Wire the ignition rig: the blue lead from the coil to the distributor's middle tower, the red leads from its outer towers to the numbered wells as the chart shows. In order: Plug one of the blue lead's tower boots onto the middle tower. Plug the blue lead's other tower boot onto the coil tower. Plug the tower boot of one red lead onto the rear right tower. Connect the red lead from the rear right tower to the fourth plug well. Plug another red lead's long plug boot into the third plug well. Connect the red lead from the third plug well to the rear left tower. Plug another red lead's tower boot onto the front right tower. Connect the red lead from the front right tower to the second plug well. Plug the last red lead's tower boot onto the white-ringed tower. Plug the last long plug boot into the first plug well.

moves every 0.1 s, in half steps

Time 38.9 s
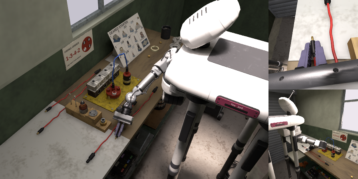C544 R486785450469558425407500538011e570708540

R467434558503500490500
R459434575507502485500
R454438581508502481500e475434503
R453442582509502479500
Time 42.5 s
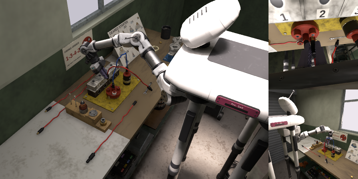C544 R467756542554582480534501594011e517676529

R544516486
R525508491500500500500
hold
hold
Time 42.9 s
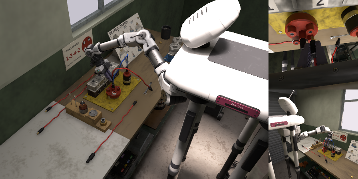C544 R473759540554582481534500594013e523675531

hold
hold
hold
R501508498
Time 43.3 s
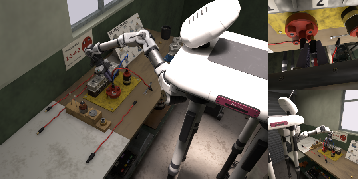C544 R473759540554582480534500594016e522675531

R504516495499500502500
R504520495
R501518498
R500518500
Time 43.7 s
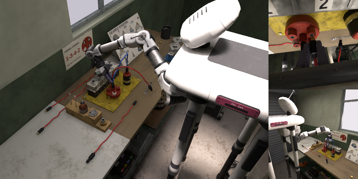C544 R474762540554582480534501594016e523677532

R500518500
R500518500
R501520498
R501522498
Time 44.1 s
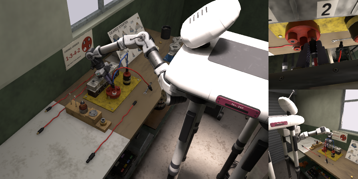C544 R474765539554582480534501594016e522679532

R503522500
R503528500
R504530498
R504526498
